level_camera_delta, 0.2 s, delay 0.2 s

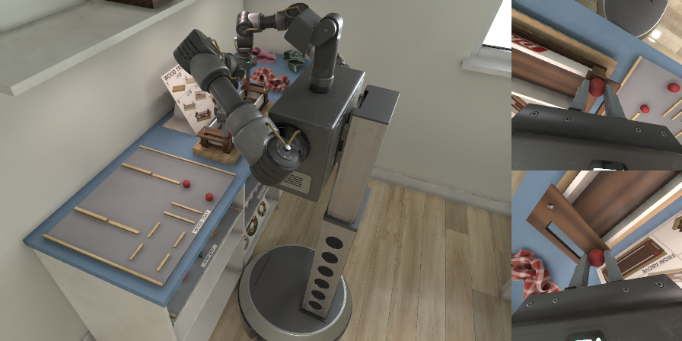R -29 807 1554, 1 100 0, -77 0 -64, 28. L -92 808 1130, 0 100 0, -18 0 -98, 27. Base. Camera 948, 2 67 74, 100 -3 0

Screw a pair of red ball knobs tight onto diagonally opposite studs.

R500499500500558501473 L500499500500558500473 B500500500
